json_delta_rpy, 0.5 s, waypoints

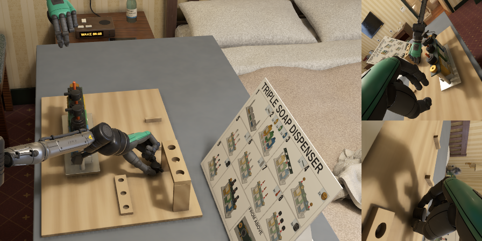R 678 -127 22, 62 -22 -75, 34 94 0, 13, tips 15 27 124, 15 66 126, 6 43 74, -10 40 66, -21 39 60. L 473 282 203, 12 -27 -95, -16 94 -29, 20, tips 15 -29 124, 24 -64 126, 6 -64 126, -10 -40 66, -22 -39 60. Base. Camera 482 -1174 902, 20 80 -56, 98 -22 4

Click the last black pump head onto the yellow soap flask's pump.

{"right": {"position": {"x": 0.0, "y": -1.2, "z": -1.4}, "rotation": {"roll": -0.1, "pitch": 0.1, "yaw": -0.1}, "grip": 0.00, "thumb": {"thumb_x": 0.9, "thumb_y": 5.9, "thumb_z": -0.7}, "index": {"index_x": 1.2, "index_y": -8.8, "index_z": -2.0}, "middle": {"middle_x": -0.1, "middle_y": 0.9, "middle_z": -0.2}, "ring": {"ring_x": 0.0, "ring_y": 0.0, "ring_z": -1.0}, "little": {"little_x": 0.4, "little_y": -0.7, "little_z": -0.6}}, "left": {"position": {"x": 0.3, "y": -0.2, "z": 0.1}, "grip": 0.22, "thumb": {"thumb_x": -0.1, "thumb_y": 0.4, "thumb_z": 0.7}, "middle": {"middle_x": 0.0, "middle_y": 0.1, "middle_z": 0.0}, "ring": {"ring_x": 0.0, "ring_y": 0.0, "ring_z": 0.1}, "little": {"little_x": 1.0, "little_y": 0.1, "little_z": -0.2}}, "base": {"forward": 0.0, "left": 0.1, "turn_left": 0.0}}
